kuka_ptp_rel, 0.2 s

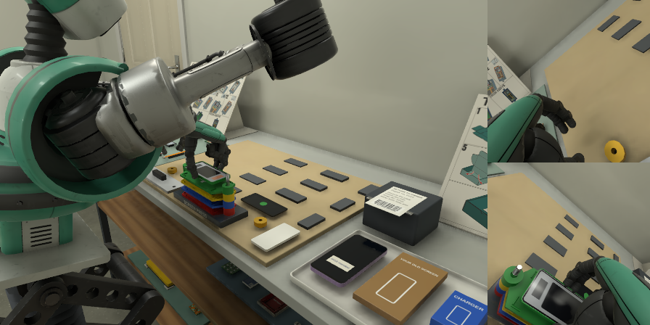R joints 127 31 -109 142 64 -83 114, 356 -28 112, 1 0 -100, 100 0 1, 51, tips 15 12 124, 24 78 125, 6 78 126, -10 43 56, -22 41 51. L joints 75 92 -73 142 52 -61 59, 420 263 75, 1 -1 -100, -100 2 -1, 36, tips 15 -21 124, 24 -72 125, 7 -72 125, -10 -40 66, -21 -39 60. Torso joints 193. Base. Camera -77 -699 437, 59 72 -37, 77 -64 -3

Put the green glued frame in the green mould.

R: PTP_REL {A1 -0.09, A2 -0.34, A3 -0.21, A4 0.25, A5 -0.24, A6 -0.07, A7 0.62}
R: GRIP(36.6)
L: PTP_REL {A1 -0.11, A2 -0.01, A3 -0.11, A4 0.01, A5 -0.19, A6 0.07, A7 0.10}
L: GRIP(36.5)
